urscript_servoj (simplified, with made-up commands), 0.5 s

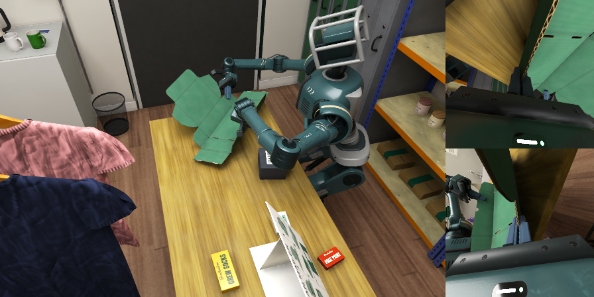R joints 56 42 -50 77 127 -80 -21, 506 -134 857, -14 91 -39, 62 -23 -75, 2. L joints 117 58 -109 120 -61 62 -53, 384 134 903, 1 -47 -88, 95 -28 16, 2. Torso joints 249. Base. Camera 274 1269 1884, 13 -70 -70, -99 -17 -2
right: servoj([0.9801, 0.7415, -0.8666, 1.3476, 2.2141, -1.3957, -0.3695])
right: rq_move(251)
left: servoj([2.0453, 1.0064, -1.9097, 2.1009, -1.0622, 1.0864, -0.9214])
left: rq_move(250)
set_torso([0.249])
set_base([0.000, 0.000, 0.0000])

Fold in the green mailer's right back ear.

right: servoj([0.9403, 0.8032, -0.8293, 1.5395, 2.0547, -1.2594, -0.5482])
right: rq_move(255)
left: servoj([2.0707, 0.9663, -1.8882, 2.0689, -1.0510, 1.1069, -0.8746])
left: rq_move(255)
set_base([0.000, 0.000, -0.0001])
